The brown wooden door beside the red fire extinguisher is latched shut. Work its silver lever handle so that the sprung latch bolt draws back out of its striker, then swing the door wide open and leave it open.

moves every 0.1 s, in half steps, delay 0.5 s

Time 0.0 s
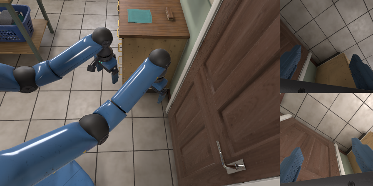C558 R524674357500600500425500567094e473634299 L473675381500600500426500567094e405640347

hold
R500502500 L500504500
R500512500e500514500 L500514500e500514500
R500526500e500530500 L499526498e500530500
R500540500e500540500 L499538498e500540500
R500548500e499542498 L500546500e499542498
R500550500e499544498 L500550500e497542500
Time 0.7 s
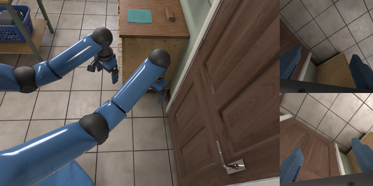C558 R524674357500600500425500567094e473634299 L473675381500600500426500567094e405640347

R500544500e500542500 L500544500e500542500
R497542500e500542500 L500542500e500542500
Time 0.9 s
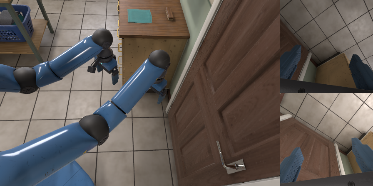C558 R524676357500600500425500567094e473635299 L473677381500600500426500567094e405641347

R497540500e500542500 L500540500e500540500
R499538498e500540500 L500538500e500540500
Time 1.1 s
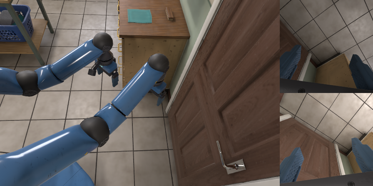C558 R525681357500600500425500567094e473640299 L473682381500600500426500567094e405646347

R500536500e500540500 L500536500e500540500
R500540500e500540500 L500538500e500542500
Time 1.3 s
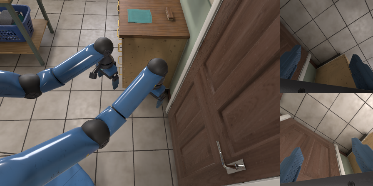C558 R525687357500600500425500567094e473645299 L473688381500600500426500567094e404651347

R500540500e500542500 L500540500e500542500
R499540498e500542500 L499540498e500542500
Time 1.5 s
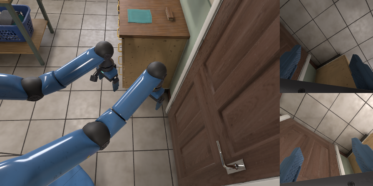C558 R524692357500600500425500567094e473649299 L473692381500600500426500567094e404655347

R499538498e500540500 L499538498e500540500
R500532500e500538500 L500532500e500538500
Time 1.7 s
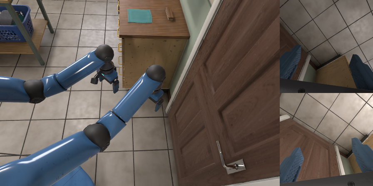C558 R524696357500600500425500567094e472654299 L473697381500600500426500567094e404660347

R500520500e501532502 L500522500e503532500
hold
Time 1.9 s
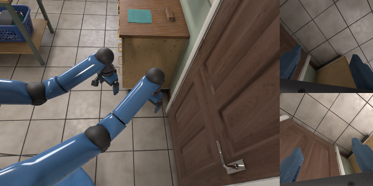C558 R524701357500600500425500567094e473658299 L473701381500600500426500567094e404664347

R500500500
hold
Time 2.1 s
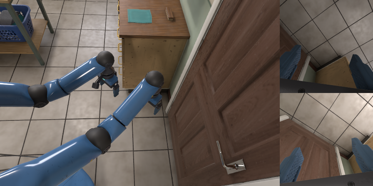C558 R524705357500600500425500567094e472663299 L473706381500600500426500567094e404669347

hold
hold
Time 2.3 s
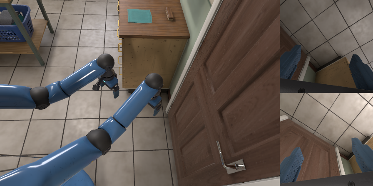C558 R524709357500600500425500567094e473667299 L473709381500600500426500567094e404673347

R509496486499496496500 L488504517500496500500
R524490469498492491496 L475506536500492500500
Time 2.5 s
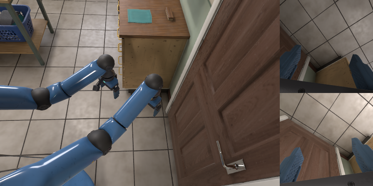C558 R525709357500600500425500567094e473670299 L473710381500600500426500567094e405675347

R537484452498490484500 L459508556500486500500
R545482441497486480493 L447510570502482499500
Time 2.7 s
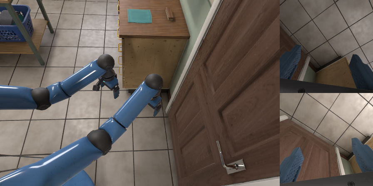C558 R525709357500600500425500567094e473669299 L473710381500600500426500567094e405675347

R552480436497484480500 L440512573502482499500
R555480436497484480497 L437512570500482500500
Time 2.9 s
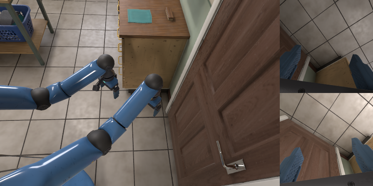C558 R525709357500600500425500566094e473669299 L473710381500600500425500567094e405675347

R556482438498484477500 L435512569500480500500
R556482438498484477496 L432512566502480499500
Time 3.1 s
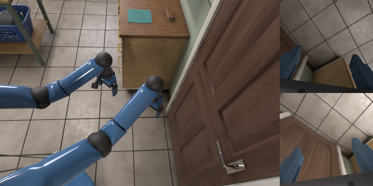C558 R528707353505600499423504563094e473671298 L469711387500600500423500564094e403676349

R557482439496482478500 L430512563502482499500
R558482441496482478497 L429512561500482500500
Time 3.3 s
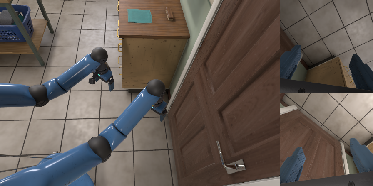C558 R534705346513599499420511559087e473674294 L463712395501600500418500558094e400677352

R558482441498484477500 L426512558500480500500
R559484443498484477497 L424512555503480500500
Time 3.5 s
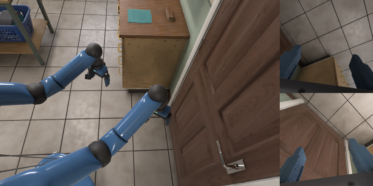C558 R540703339521598500418518554084e473676290 L456713403501600500414501552094e396678355

R557484447498482477500 L421512552503480500500
R557484449496482475497 L419512549500480500500
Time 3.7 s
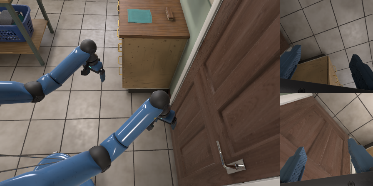C558 R546701332530596500416526548080e473679287 L448715410501600501411501545094e392680358

R554488452496482475500 L417510545500480500500
R552488456498482477496 L414510542502480499500
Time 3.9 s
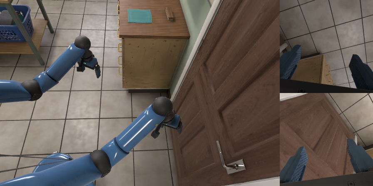C558 R553699325538593501416534542077e474681283 L440716417501600500408501539094e388681361

R551490461498484477500 L413512538503480500500
R551488464498484477497 L413512533501480502500
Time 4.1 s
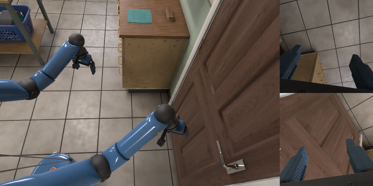C558 R559697319545589503416541536074e474683279 L432717423501600501405501531094e383683363

R546492468498482477500 L412510529500480500500
R544494472498482477497 L409510526500480500500
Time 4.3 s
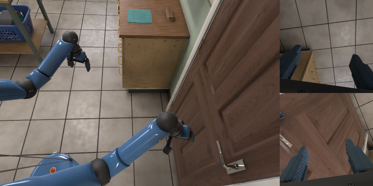C558 R566696314553584506418550529071e474684275 L422719428502600501403501524094e379684365

R540494477499482476500 L408510524501480502500
R538496481498482474497 L406510521503480500500
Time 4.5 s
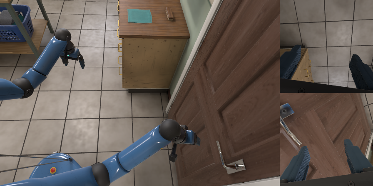C558 R572695309560580509421557523067e474686272 L413720433502600502401502516094e374685366

R535498486496482475500 L406512515502480499500
R531498492498484477500 L410510513500480500500
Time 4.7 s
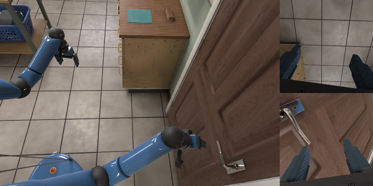C558 R577693305566574512425564518064e475687269 L403721436502600502400501508094e370687366

R525502496498486481500 L420508507501482502500
R518504501498488484496 L434508505501486502500
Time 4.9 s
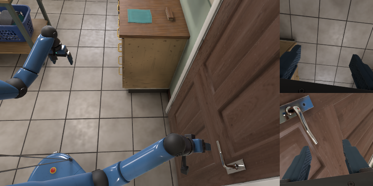C558 R582693302571568516430570512061e474688266 L393722439501600503400501500094e365688367

R511502502498490487500 L450506503500490500500
R507500502498494491500 L466502501500492500500
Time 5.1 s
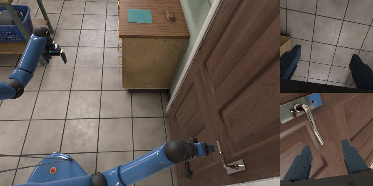C558 R586693301576561521436577506058e473689263 L382724441502600504400502493094e360689367

R504498502501496494500 L482500499
hold
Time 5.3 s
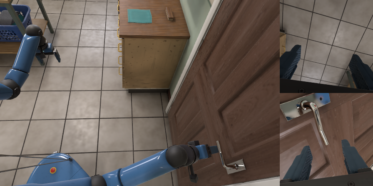C558 R590693300580555525443582502058e473690262 L373725443501600504401502485094e356690366

hold
R500500500
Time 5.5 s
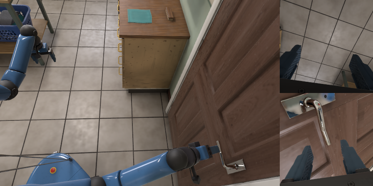C558 R591693300581551528447585499054e472690261 L366726443501600504402502480094e353691366

R502502499
R510506503 L500500500
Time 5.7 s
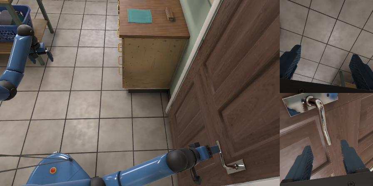C558 R592693300582548530450587497054e472691260 L363726443501600504403502478094e351691365

R520512507
R534520512
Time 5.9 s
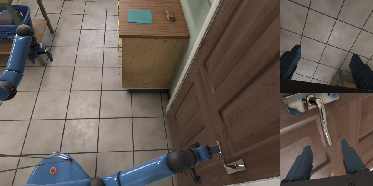C558 R592693300582548530450587497054e472691260 L362726443501600504403502478094e351692365

R544526515
R548528517
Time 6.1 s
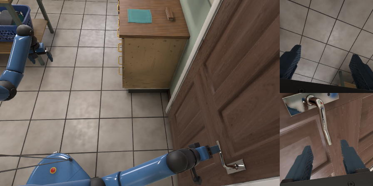C558 R592693300582548530450587497054e472691260 L362726443501600504403502478094e351692365

R545528516
R538524514
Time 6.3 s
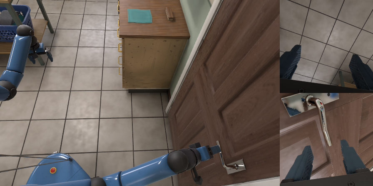C558 R594694301582548530450587497054e472691260 L362726443501600504403502478094e351692365

R531520512
R523514508
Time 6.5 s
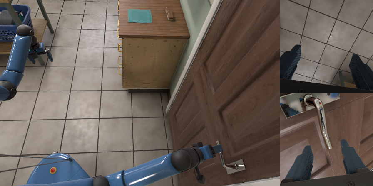C558 R598697302582548530450587497054e475689261 L362726443501600504403502478094e351692365

R516508505
hold
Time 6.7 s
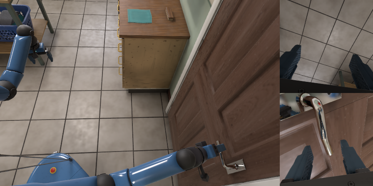C558 R604700304582548530450587497054e479685262 L363726443501600504403502478094e351692365

hold
R500500500500500500460
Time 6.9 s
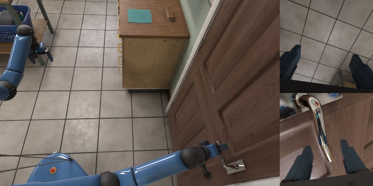C558 R608703306582548530450587497054e483682263 L363726443501600504403502478094e351692365

R500500500500500500460
R500500500500500500460
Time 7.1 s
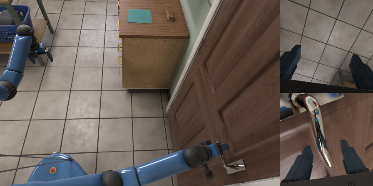C558 R610704307582548530450587497054e485680264 L363726443501600504403502478094e351692365

R500500500500500500460
R499498498500500500467
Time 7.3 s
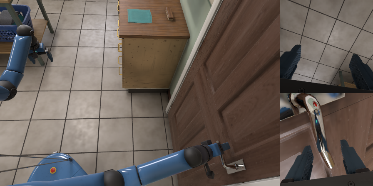C558 R611704307582548530450587497054e486678265 L363726443501600504403502478094e351692365

hold
R499502498498500501500
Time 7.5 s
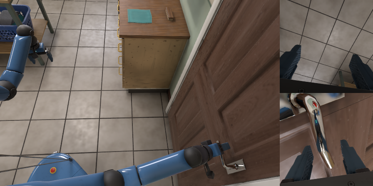C558 R611704307582548530450587497054e486678265 L362726443501600504403502478094e351692365

R500510497493500500500
R500520497484500499500
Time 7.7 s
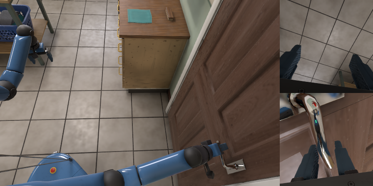C558 R611705307582548530450587497026e486678265 L362726443501600504403502478094e351692365

R500536493473500500500
R500548490466500501500
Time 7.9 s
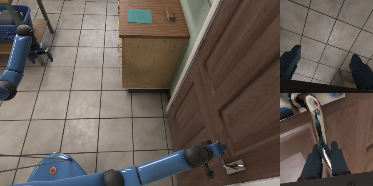C558 R611704307582548530451587497020e486678265 L362726443501600504403502478094e351692365

R501552484463500501500
R501552482464500502500
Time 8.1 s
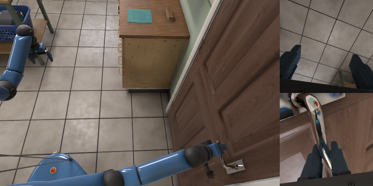C558 R611704307582548530450587497020e486678265 L362726443501600504403502478094e351692365

R502552476464500502500
R501552472464502502500
